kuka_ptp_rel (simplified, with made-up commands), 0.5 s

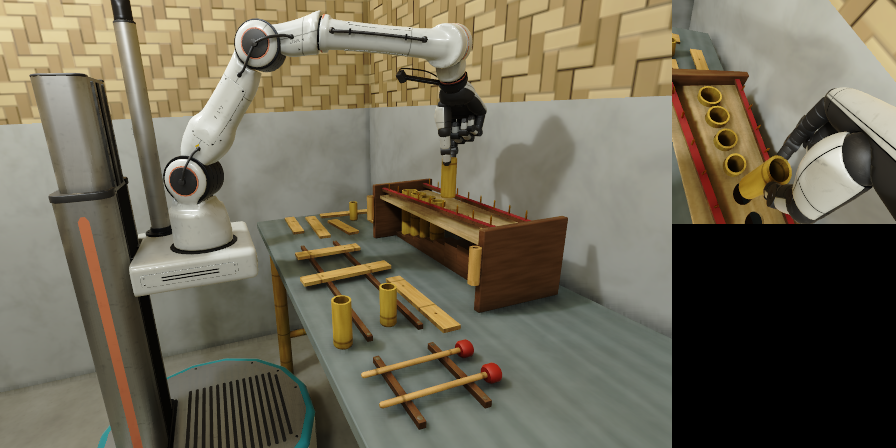R joints 24 29 70 14 80 -97, 714 -142 298, 0 1 -100, 76 65 1, 18, tips 21 39 176, 22 94 178, 9 64 89, -15 60 80, -31 60 72. Torso joints 417. Base. Camera 111 -1031 434, 28 91 -29, 95 -31 -4

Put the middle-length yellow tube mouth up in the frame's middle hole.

PTP_REL {A1 0.36, A2 0.81, A3 0.82, A4 0.98, A5 -1.38, A6 -0.87}
GRIP(3.0)
